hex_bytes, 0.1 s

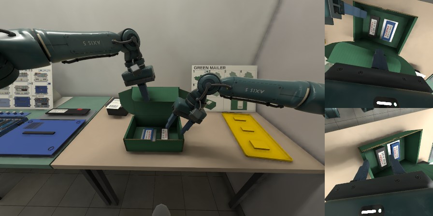R 54 302 324, -43 90 1, -90 -43 2, 57. L -66 209 406, 21 98 0, -98 21 2, 0. Base. Camera 406, 0 53 85, 100 0 0

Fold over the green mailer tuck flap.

8008017EE801806804D788837DF7758007B7802FF2800800800
